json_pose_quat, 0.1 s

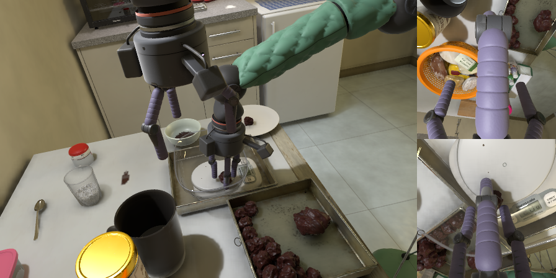R 592 304 822, 10 8 -99, 64 -77 0, 41. L 506 476 1084, 0 0 -100, 0 -100 0, 102. Camera 262 722 1312, 54 -62 -57, -81 -57 -14
{"right": {"position": [0.592, 0.304, 0.822], "rotation": [0.022, -0.938, -0.342, -0.061], "gripper": 0.041}, "left": {"position": [0.506, 0.476, 1.084], "rotation": [0.001, 1.000, 0.000, -0.001], "gripper": 0.102}}

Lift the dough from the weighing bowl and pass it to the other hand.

{"right": {"position": [0.592, 0.305, 0.822], "gripper": 0.028}, "left": {"rotation": [0.000, 1.000, 0.000, -0.001]}}
